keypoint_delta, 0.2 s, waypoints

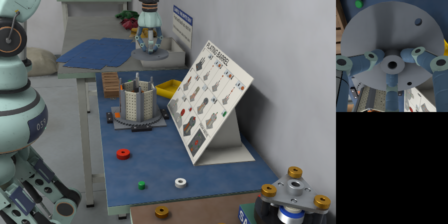R -61 385 1404, 1 100 1, 92 0 -39, 27, tips 0 -20 146, 19 11 146, -20 12 147. Base. Camera 556, 1 43 90, 100 -3 0

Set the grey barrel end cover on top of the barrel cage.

R496480454513500495483500502t500521489i474486484m527484483 B500500500
